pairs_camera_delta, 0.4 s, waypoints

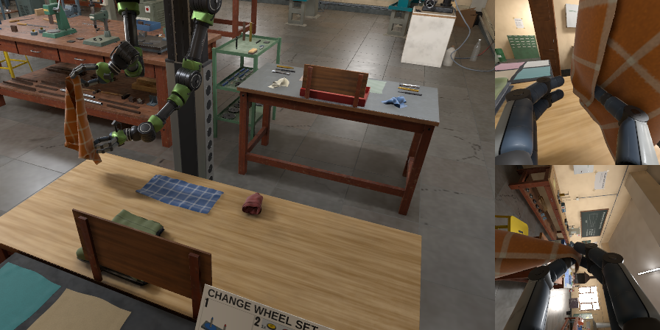R -702 -360 1559, -86 24 -44, 4 -85 -53, 0, tips 0 -3 145, 12 3 147, -12 4 147. L -667 -79 1684, -66 42 -62, -74 -29 60, 40, tips 0 29 145, 12 -28 146, -12 -28 147. Base. Camera 1832, 3 -85 -53

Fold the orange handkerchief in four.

R: position x=-4 y=+2 z=-4 rotation rx=-0.1 ry=-7.8 rz=-4.6 grip=+1 thumb thumb_x=+0 thumb_y=+27 thumb_z=-18 index index_x=+0 index_y=-25 index_z=-15 middle middle_x=+0 middle_y=-24 middle_z=-13 | L: position x=+0 y=+0 z=+0 grip=+1 thumb thumb_x=+0 thumb_y=+1 thumb_z=+0 index index_x=+0 index_y=+0 index_z=+0 middle middle_x=+0 middle_y=+0 middle_z=+0 | base forward=+0 left=+0 turn_left=+0.0
